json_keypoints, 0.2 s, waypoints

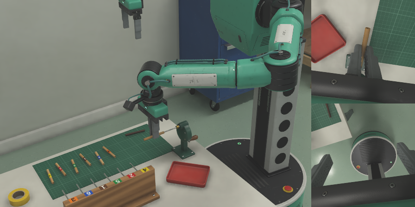R 578 27 345, 0 0 -100, 0 -100 0, 110. L 648 364 120, -1 0 -100, 13 -99 0, 7. Camera 1091 1458 926, -33 -80 -51, -91 40 -4
{"right": {"points": [578.0, 27.4, 464.7, 577.8, 92.2, 344.6, 577.7, -37.8, 344.8]}, "left": {"points": [649.2, 363.8, 239.7, 650.0, 350.9, 119.7, 646.6, 377.5, 119.8]}}

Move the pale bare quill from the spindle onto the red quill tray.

{"right": {"points": [578.0, 27.3, 464.5, 577.8, 92.2, 344.5, 577.7, -37.8, 344.6]}, "left": {"points": [675.3, 366.6, 239.2, 676.6, 356.9, 119.1, 674.0, 377.1, 119.2]}}
